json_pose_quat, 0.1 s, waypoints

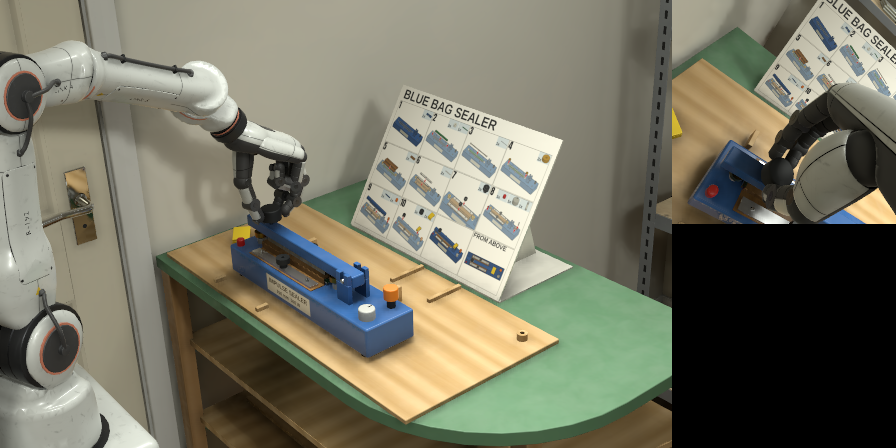R 586 181 151, 0 0 -100, 100 1 0, 29, tips 20 38 177, 34 88 178, 9 89 177, -14 61 79, -31 59 72. Base. Camera -321 -1293 960, 52 73 -44, 80 -60 -5
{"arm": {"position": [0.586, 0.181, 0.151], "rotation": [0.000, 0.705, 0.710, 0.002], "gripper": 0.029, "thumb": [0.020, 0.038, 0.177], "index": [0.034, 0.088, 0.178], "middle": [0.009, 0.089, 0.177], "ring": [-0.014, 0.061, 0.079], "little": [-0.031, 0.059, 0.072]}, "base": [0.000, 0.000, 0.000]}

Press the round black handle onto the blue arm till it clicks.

{"arm": {"position": [0.587, 0.180, 0.149], "rotation": [-0.004, 0.704, 0.710, -0.002], "gripper": 0.014, "thumb": [0.021, 0.056, 0.173], "index": [0.033, 0.082, 0.175], "middle": [0.008, 0.078, 0.173], "ring": [-0.015, 0.061, 0.079], "little": [-0.030, 0.059, 0.072]}, "base": [0.000, 0.001, 0.000]}
